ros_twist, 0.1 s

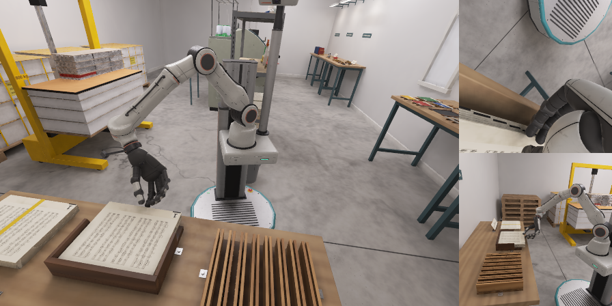R 504 -436 70, 94 13 -33, -34 59 -73, 14, tips 21 49 177, 30 84 178, 6 84 178, -18 85 172, -39 87 155. Camera 1087 -243 616, -85 15 -51, 14 99 5

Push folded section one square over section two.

twist: {linear: {x: 0.004, y: 0.000, z: 0.001}, angular: {x: 0.01, y: 0.02, z: -0.02}}
gripper: {position: 0.014}
thumb: {thumb_x: 0.000, thumb_y: 0.000, thumb_z: 0.000}
index: {index_x: 0.000, index_y: 0.000, index_z: 0.000}
middle: {middle_x: 0.000, middle_y: 0.000, middle_z: 0.000}
ring: {ring_x: 0.000, ring_y: 0.000, ring_z: 0.000}
little: {little_x: 0.000, little_y: 0.000, little_z: 0.000}
